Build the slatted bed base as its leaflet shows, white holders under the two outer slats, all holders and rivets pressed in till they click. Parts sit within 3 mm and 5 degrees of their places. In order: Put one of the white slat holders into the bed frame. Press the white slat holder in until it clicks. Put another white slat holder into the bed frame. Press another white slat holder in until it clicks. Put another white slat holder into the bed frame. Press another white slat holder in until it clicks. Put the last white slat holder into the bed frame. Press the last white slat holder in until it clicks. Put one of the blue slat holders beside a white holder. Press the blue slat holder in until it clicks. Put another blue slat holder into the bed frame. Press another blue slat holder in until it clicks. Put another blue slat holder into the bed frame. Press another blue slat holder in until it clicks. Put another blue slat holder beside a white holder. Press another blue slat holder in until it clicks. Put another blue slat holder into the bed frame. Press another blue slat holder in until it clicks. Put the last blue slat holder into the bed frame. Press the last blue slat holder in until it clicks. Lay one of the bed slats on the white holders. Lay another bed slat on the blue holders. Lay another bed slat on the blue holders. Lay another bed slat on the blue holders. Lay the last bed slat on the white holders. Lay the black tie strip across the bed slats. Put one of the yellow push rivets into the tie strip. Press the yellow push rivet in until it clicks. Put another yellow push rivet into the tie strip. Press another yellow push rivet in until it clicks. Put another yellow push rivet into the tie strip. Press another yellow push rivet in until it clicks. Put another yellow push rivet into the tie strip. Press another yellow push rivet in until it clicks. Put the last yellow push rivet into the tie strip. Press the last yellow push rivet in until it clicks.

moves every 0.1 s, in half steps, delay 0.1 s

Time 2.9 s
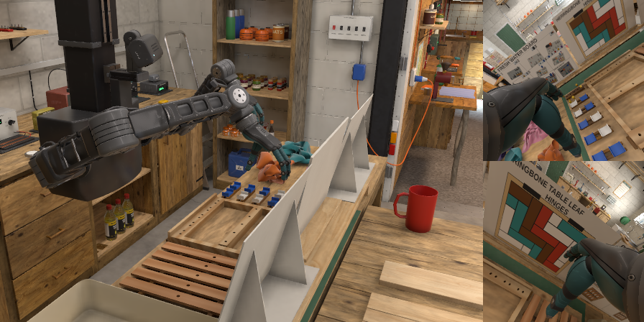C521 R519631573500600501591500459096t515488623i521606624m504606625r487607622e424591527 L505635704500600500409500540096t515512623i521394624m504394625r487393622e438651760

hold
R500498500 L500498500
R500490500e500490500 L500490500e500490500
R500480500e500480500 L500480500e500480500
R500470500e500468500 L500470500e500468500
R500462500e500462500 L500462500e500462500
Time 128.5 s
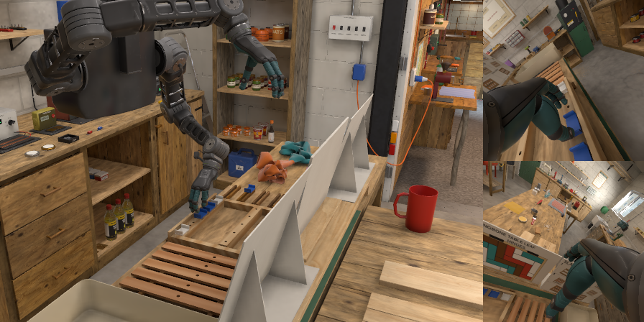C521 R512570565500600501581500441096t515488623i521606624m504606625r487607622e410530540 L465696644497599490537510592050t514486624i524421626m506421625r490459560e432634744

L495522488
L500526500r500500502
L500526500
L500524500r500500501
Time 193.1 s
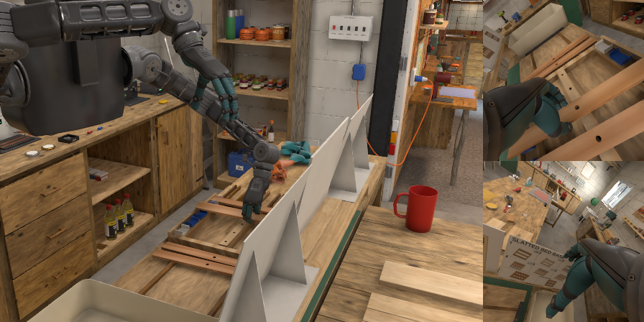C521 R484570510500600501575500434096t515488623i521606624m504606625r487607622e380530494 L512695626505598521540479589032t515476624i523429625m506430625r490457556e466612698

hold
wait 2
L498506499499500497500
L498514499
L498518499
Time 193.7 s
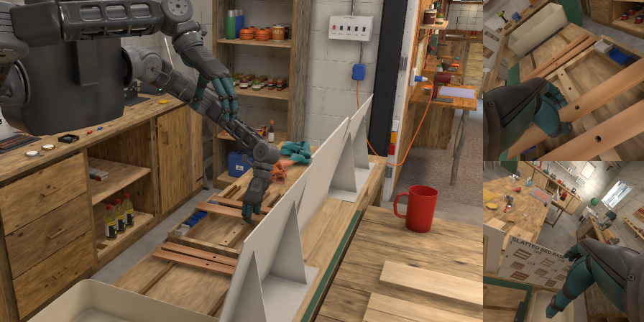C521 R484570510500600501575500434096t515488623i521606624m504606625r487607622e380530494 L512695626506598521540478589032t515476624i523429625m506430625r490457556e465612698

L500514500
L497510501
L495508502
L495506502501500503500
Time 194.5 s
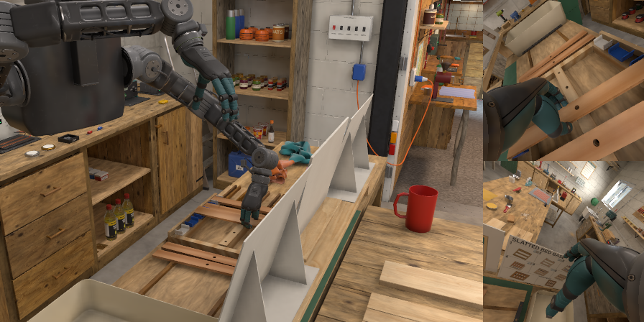C521 R484570510500600501575500434096t515488623i521606624m504606625r487607622e380530494 L511700626505598521540479589032t514476624i523429625m506429625r490457556e465615696

L499500493499500502500
L501502498491500504500
L501504503483500506500
L502506505476500510500
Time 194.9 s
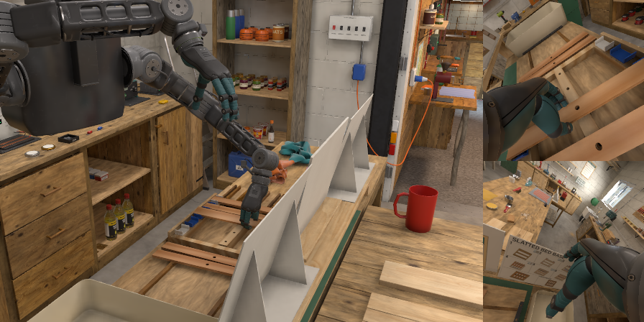C521 R484570510500600501575500434096t515488623i521606624m504606625r487607622e380530494 L511700625503598519541481589032t514477624i523430625m506430625r490457556e465616696

L503506506475500512500
L503506504484500507500
hold
hold
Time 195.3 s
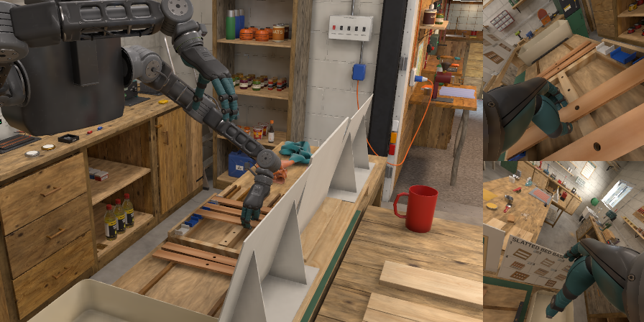C521 R484570510500600501575500434096t515488623i521606624m504606625r487607622e380530494 L511701625497600504541497591032t514477624i523430625m506430625r490457556e462618696

L500498500500500500500
hold
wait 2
L501502503495500502500
L503504504491500504500
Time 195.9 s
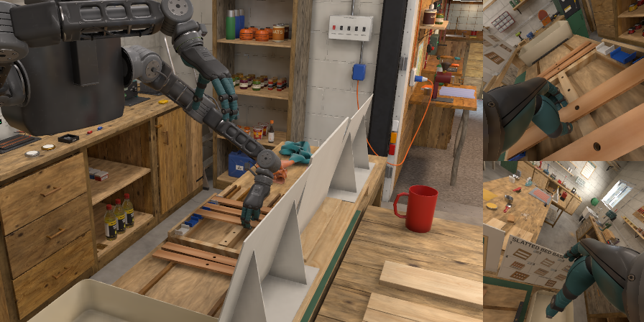C521 R484570510500600501575500434096t515488623i521606624m504606625r487607622e380530494 L511701625497600504541498591032t514477624i523430625m506430625r490457556e462618696

L501506503493500505500
L501506503t502474492i499512497m500512496
Lt501491498i500504499m500504499
Lt500501500i500499500m500499500
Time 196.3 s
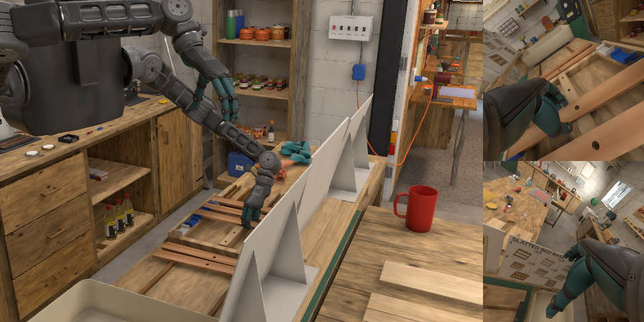C521 R484570510500600501575500434096t515488623i521606624m504606625r487607622e380530494 L511702626494600499541503591032t514477624i523430625m506430625r490457556e461620695

Lt500503500i500497500m500497500
Lt500505500i500496500m500496500
Lt500506500i500494500m500495500r500502504
Lt500504500i500496500m500497500r500501505
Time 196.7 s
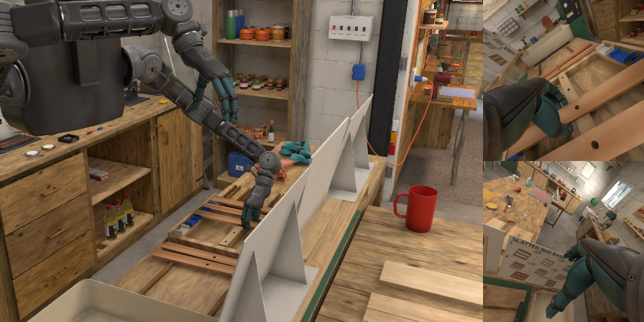C521 R484570510500600501575500434096t515488623i521606624m504606625r487607622e380530494 L511702626494600499541503591039t514480624i523426625m506426626r490457556e461620695

Lt500501500i500499500r500501506
Lr500501506
L500498500t501499500r500501505
L500494500
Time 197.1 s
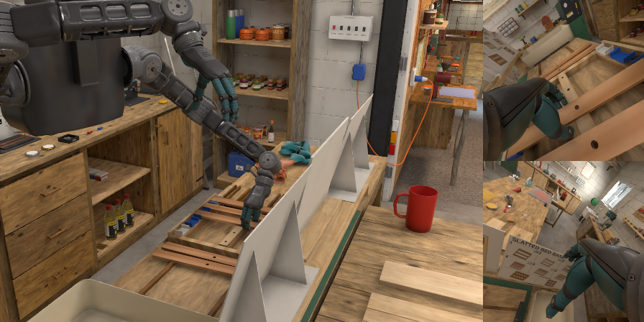C521 R484570510500600501575500434096t515488623i521606624m504606625r487607622e380530494 L511702626494600500541503591045t514483624i523423625m506423626r490459563e461620695

L501482498
L499468497m500501499
L499462490t500495500i500502500m500503499
L492466482t500500501i500499500m500501500
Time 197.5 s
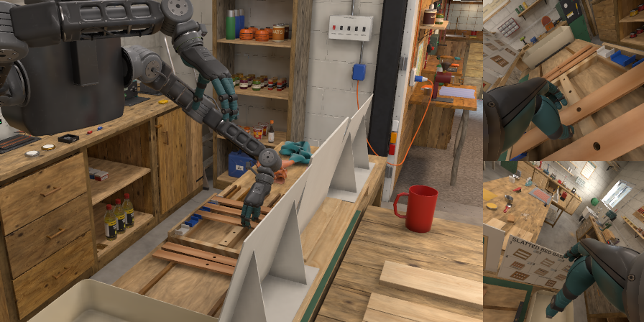C521 R484570510500600501575500434096t515488623i521606624m504606625r487607622e380530494 L511699626494600500541503591045t515483624i523423625m506424625r490459566e461618696

L484478466498500499500i500501500
L477490451t500502500
L470498431498498499500m500499500
L464498416
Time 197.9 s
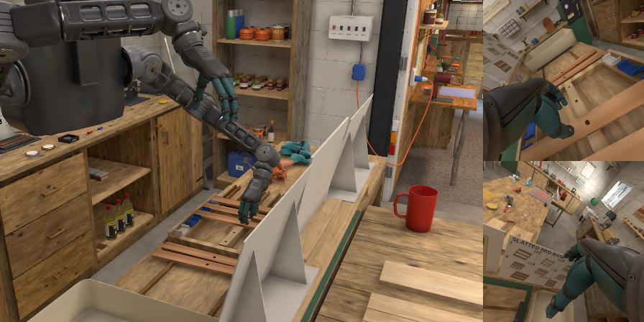C521 R484570510500600501575500434096t515488623i521606624m504606625r487607622e380530494 L508694619495600499541503591043t515482625i523424625m506425625r490459566e462617697

L459498409498498499500
L456500405499498497500
L456500402499496497500
L456500402
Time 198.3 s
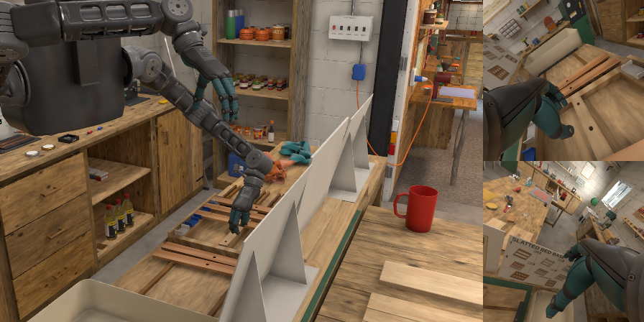C521 R484570510500600501575500434096t515488623i521606624m504606625r487607622e380530494 L500694601496600499540503592043t515482624i523425625m506424625r490459566e462623691

L456500405498498499500
L458500406496498498500
L462500415
L467500427498498499500
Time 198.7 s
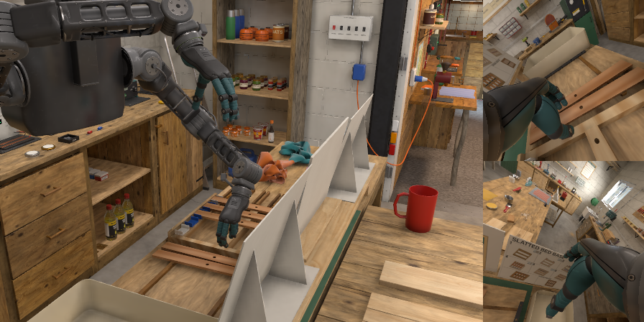C521 R484570510500600501575500434096t515488623i521606624m504606625r487607622e380530494 L491694581497600498538503592043t515482624i523425625m506424625r490459566e462630680

L474506444
L479514459
L487526474
L494534485
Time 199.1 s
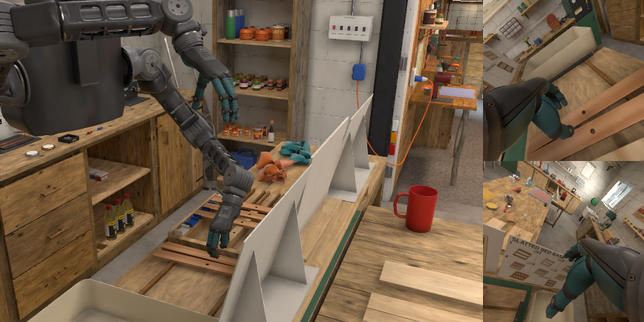C521 R484570510500600501575500434096t515488623i521606624m504606625r487607622e380530494 L485695569498600497537503593043t515482624i523425625m506424625r490459566e461635672

L498534495
L498524499
L500512500501498498500
hold
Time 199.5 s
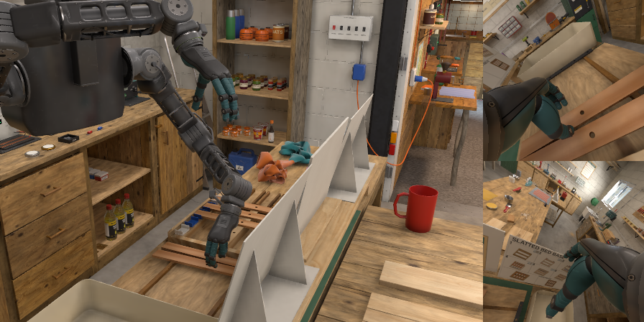C521 R484570510500600501575500434096t515488623i521606624m504606625r487607622e380530494 L484701567498600497537504593043t515482624i523425625m506424625r490459566e460637669

hold
hold
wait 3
L497506496
L496512491498500499500
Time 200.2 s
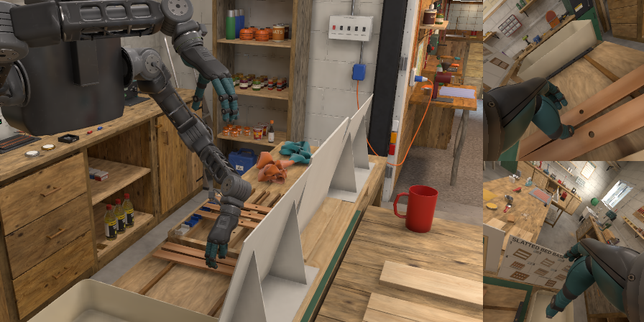C521 R484570510500600501575500434096t515488623i521606624m504606625r487607622e380530494 L484702567499600498536503593043t515482624i523425625m506424625r490459566e459637669

L496514491
L497512496
L501508498
L499506497
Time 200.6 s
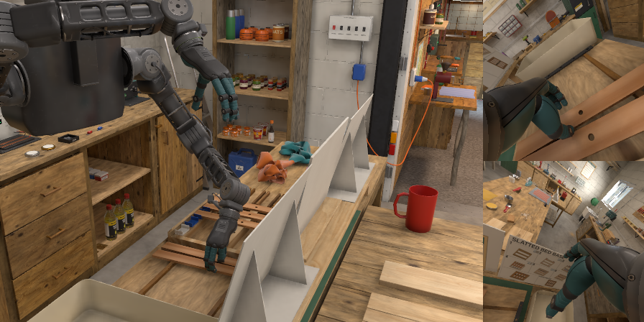C521 R484570510500600501575500434096t515488623i521606624m504606625r487607622e380530494 L484704565499600497536503593043t515483624i523425625m506424625r490459566e459638667

L497508496
L496508495t499499500
L495508493
L493508492t498497500
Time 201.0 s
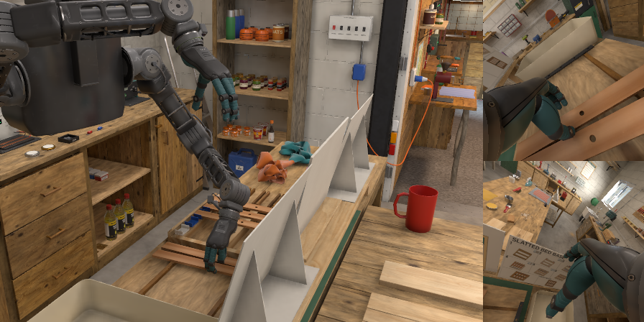C521 R485570510500600501575500434096t515488623i521606624m504606625r487607622e380530494 L484704564499600497536503593046t516485624i523425625m506424625r490459566e459638666

L494508490t498495500
L493506492
L496504495t499496500
L497504501t499495500
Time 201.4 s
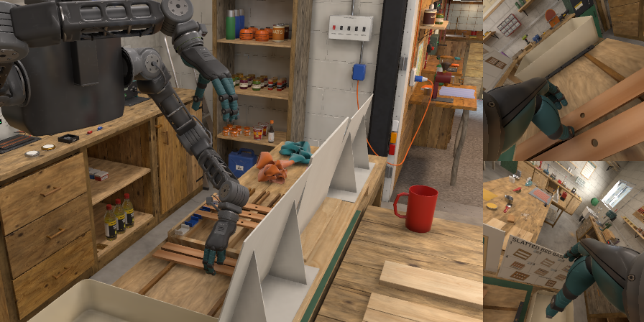C521 R484570510500600501575500434096t515488623i521606624m504606625r487607622e380530494 L483705563499600497536503593045t515484624i523425625m506424625r490459566e459639665

hold
Lt500496500
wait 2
L498504499499502502500
Lt501497500
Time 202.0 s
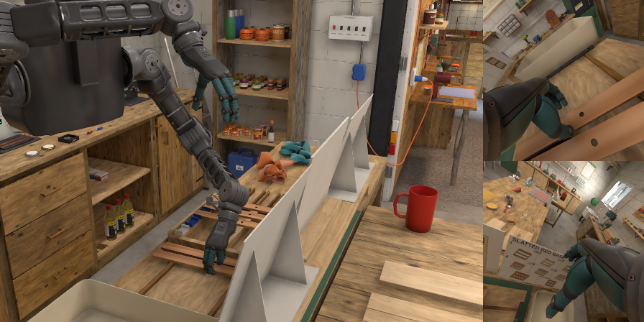C521 R484570510500600501575500434096t515488623i521606624m504606625r487607622e380530494 L483705563499600497536503593043t514482624i523425625m506424625r490459566e459639665

hold
hold
L497500501
L499496502
L502496508
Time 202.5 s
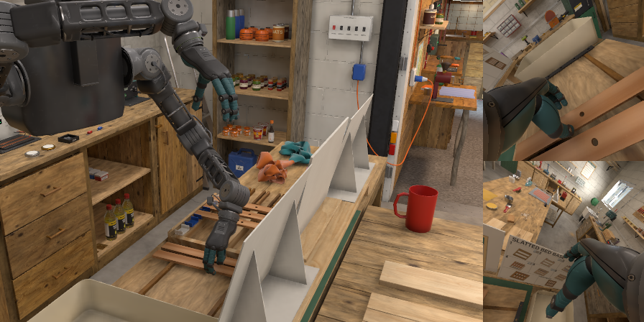C521 R484570510500600501575500434096t515488623i521606624m504606625r487607622e380530494 L483705563499600497537503593042t515481625i523425625m506424625r490459566e459638665

L507498513t500499500
L505502512t500502500
L502506505
L500506500
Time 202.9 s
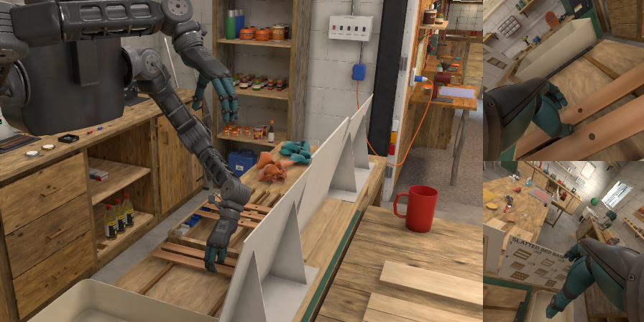C521 R484570510500600501575500434096t515488623i521606624m504606625r487607622e380530494 L484705565498600497537504593041t515480625i523425625m506424625r490459566e459638667

L499504497t500502500
L499502497
L497502496t500503500
L497504496
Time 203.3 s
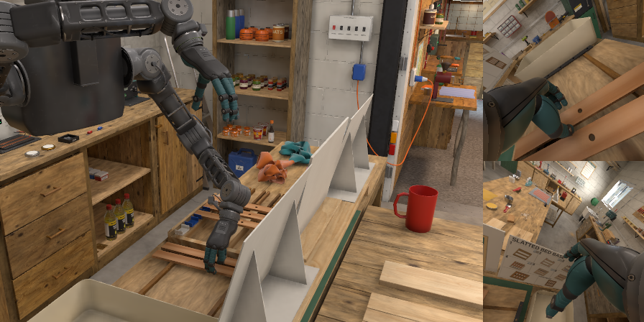C521 R484570510500600501575500434096t515488623i521606624m504606625r487607622e380530494 L484705564498600497537504593042t515481624i523425625m506424625r490459566e459638666

L498504495
L498504495
L497504494
L496504491
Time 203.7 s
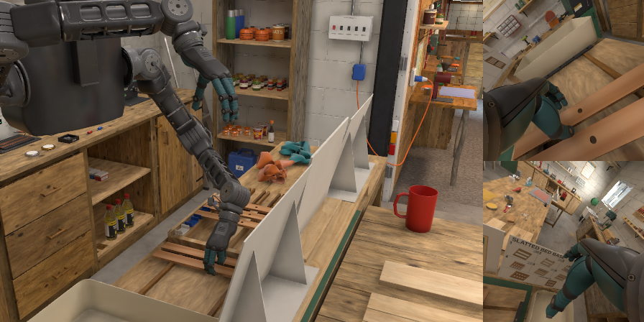C521 R484570510500600501575500434096t515488623i521606624m504606625r487607622e380530494 L483706564499600497537503593044t515483624i523425625m506424625r490459566e459638665

L496502491
hold
L499500502t500499500
L501500503
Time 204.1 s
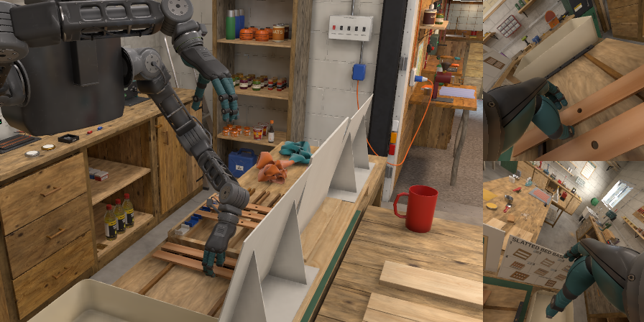C521 R484570510500600501575500434096t515488623i521606624m504606625r487607622e380530494 L483706562498600497537504593045t515484624i523425625m506424625r490459566e459639664

hold
Lt500499500
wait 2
L501504503500504500500
L502506505500508500500
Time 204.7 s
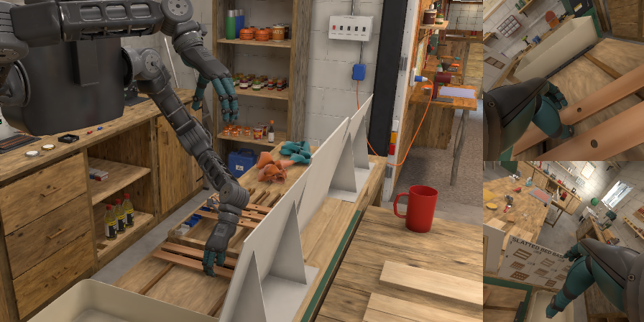C521 R484570510500600501575500434096t515488623i521606624m504606625r487607622e380530494 L483706563498600497537504593043t515483624i523425625m506424625r490459566e459639664

L502508505500508500500
L500506504500506500500
hold
hold
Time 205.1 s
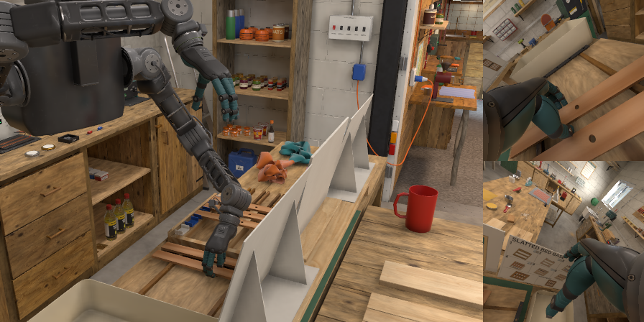C521 R484570510500600501575500434096t515488623i521606624m504606625r487607622e380530494 L483708563498600497542504591043t515482624i523425625m506424625r490459566e459639664

hold
Lt500495500i500504500m500505500
hold
Lt500495500i500504500m500505500
Lt500501500i500501500m500502500
Lt501488497i500505499m500505498r500500499
Lt502475493i499511498m500511496r500500497
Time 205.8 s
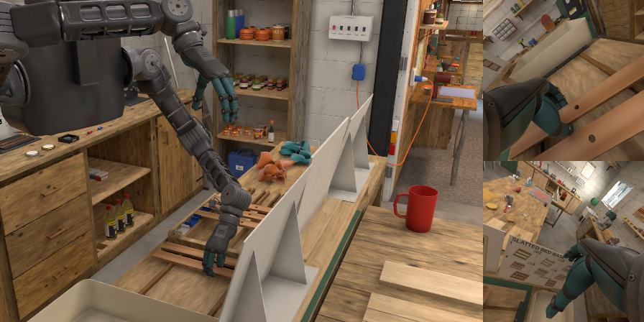C521 R484570510500600501575500434096t515488623i521606624m504606625r487607622e380530494 L483708564498600497542504591036t515479625i523428625m506428625r490459566e459639664

Lt503466488i498516496m499515494
Lm499516494r500500497
Lt503468489i498517496m499517494r500500497
hold
Lr500500497
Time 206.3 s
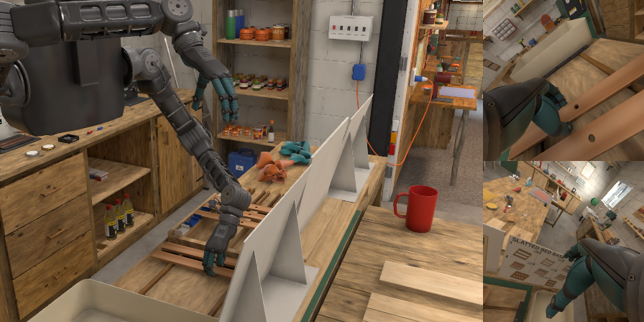C521 R484570510500600501575500434096t515488623i521606624m504606625r487607622e380530494 L483708564498600497542504591032t515476624i523429625m506429625r490459561e459639664

hold
Lt503467488r500499497
L500490500
L500472500
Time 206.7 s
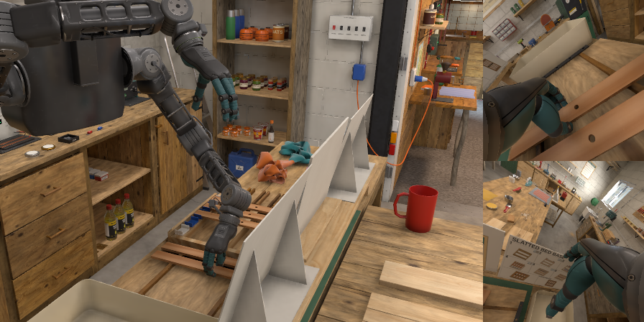C521 R484570510500600501575500434096t515488623i521606624m504606625r487607622e380530494 L483708564498600497542504591032t515476624i523429625m506429625r490459558e459639664

L502452501r500499499
L502438501
L503438506
L507448516503500499500
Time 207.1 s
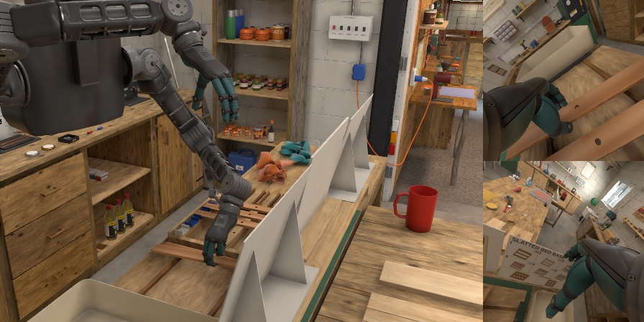C521 R484570510500600501575500434096t515488623i521606624m504606625r487607622e380530494 L483697564499600497542504591032t515476624i523429625m506429625r490458556e461637666

L515464531505500498500
L522478544505500498500
L530490562508500498500
L538496580511500497500
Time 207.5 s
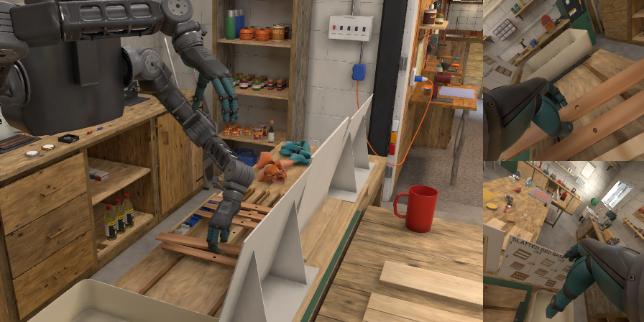C521 R484570510500600501575500434096t515488623i521606624m504606625r487607622e380530494 L486691571500600500542500591032t515476624i523429625m506429625r490458556e464633672

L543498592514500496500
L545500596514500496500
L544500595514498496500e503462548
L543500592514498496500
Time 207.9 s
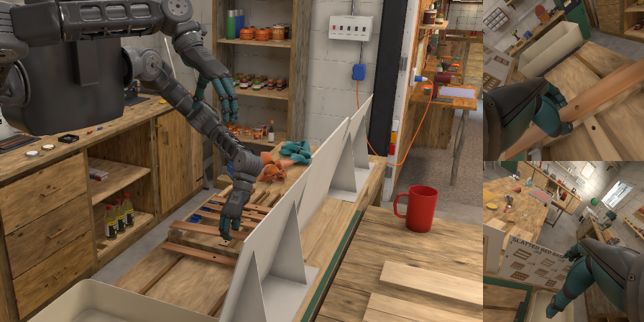C521 R484570510500600501575500434096t515488623i521606624m504606625r487607622e380530494 L495690590503600509542491590032t515476624i523429625m506429625r490458556e466625683

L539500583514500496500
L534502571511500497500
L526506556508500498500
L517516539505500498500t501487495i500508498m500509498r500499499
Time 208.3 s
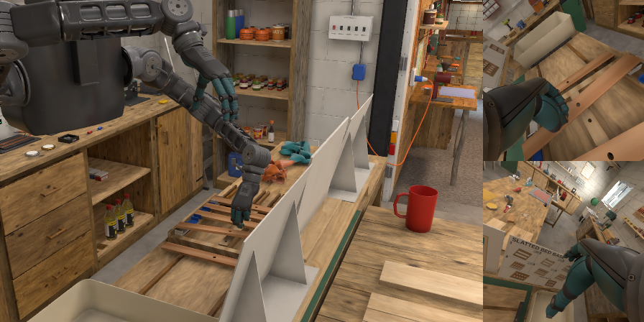C521 R484570510500600501575500434096t515488623i521606624m504606625r487607622e380529494 L503690607505598517541482590000t517451616i522442622m505443620r490458556e467618691

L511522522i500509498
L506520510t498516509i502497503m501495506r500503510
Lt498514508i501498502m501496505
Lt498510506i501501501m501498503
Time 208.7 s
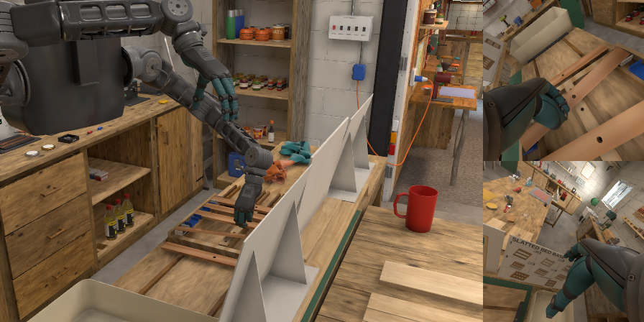C521 R484570510500600501575500434096t515488623i521606624m504606625r487607622e380529494 L505694611506598519541481589000t516455621i523441625m506444623r490459561e466617693

Lt499499502i500504501m500503501
L500500500t500496500i500504500m500505500
Lt500505500i500495500m500494500
L499500497t500522500i500482500m500480500
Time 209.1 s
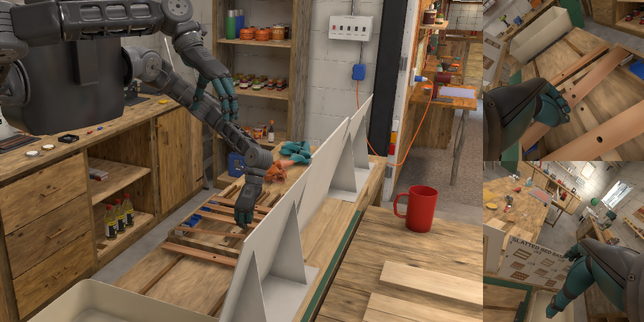C521 R484570510500600501575500434096t515488623i521606624m504606625r487607622e380529494 L505694611506598519541481589000t515459624i524444626m506446625r490460566e466617693

L498498495t500523500i500481500m500479500
L497498494495498502500t500516500
L497498496489496503500
L496500498483492506500
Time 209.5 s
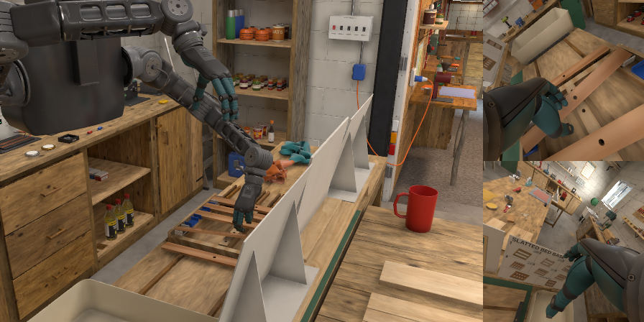C521 R484570510500600501575500434096t515488623i521606624m504606625r487607622e380529494 L505694610505599516540483590042t515481625i524425625m507425625r490460566e466617692

L495500497477490508500
L496500495473488508500
L494500494471488507500
L494502494468488508500
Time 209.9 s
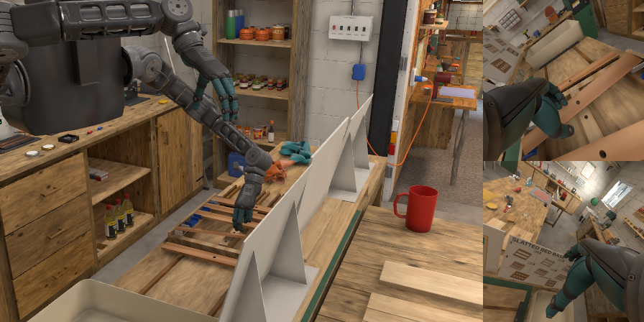C521 R484570510500600501575500434096t515488623i521606624m504606625r487607622e380529494 L504694609499600500534501594043t515482625i524424625m507424625r490460566e462618695

L494502494470488509500
L496502495473488508500
L497500496476488507500
L497502496481490506500
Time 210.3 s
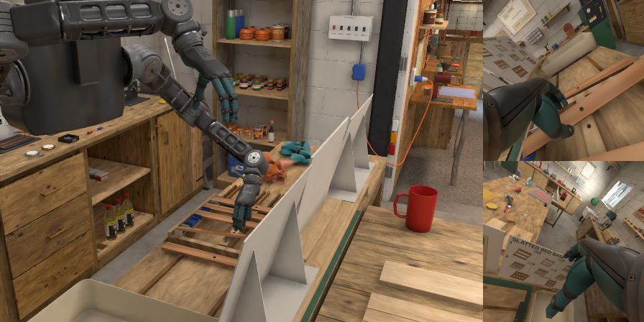C521 R484570510500600501575500434096t515488623i521606624m504606625r487607622e380529494 L502694607494598479525522594043t515482625i524424625m507424625r490460566e455622697

L497502496485494503500
L499504497489496503500
L498508499
L498508499497500501500
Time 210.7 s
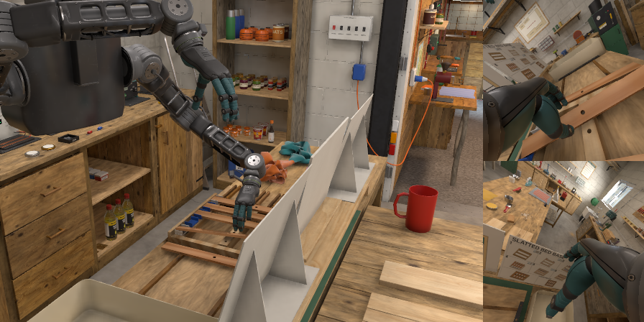C521 R484570510500600501575500434096t515488623i521606624m504606625r487607622e380529494 L502694606492595469520532593043t515482625i524424625m507424625r490460566e450626696

hold
hold
hold
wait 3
L500506500497500501500
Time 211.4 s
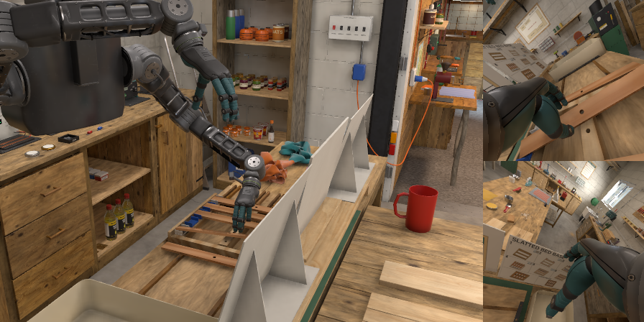C521 R484570510500600501575500434096t515488623i521606624m504606625r487607622e380529494 L502695606492594468520533592043t515482625i524424625m507424625r490460566e449627695

L500514500496500500500
L498518499
L497516496
L497512496
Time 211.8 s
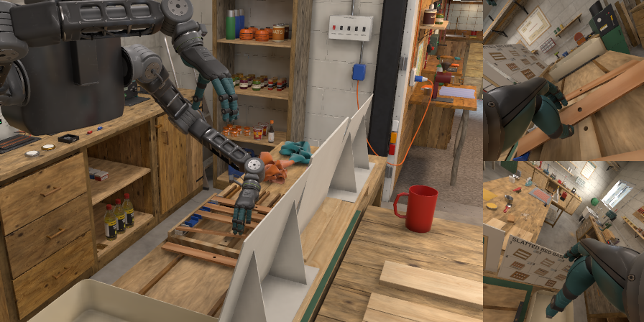C521 R484570510500600501575500434096t515488623i521606624m504606625r487607622e380529494 L502698605492594466520535592043t515482625i524424625m507424625r490460566e448628694

L499510497
L499508497
L499508497
hold
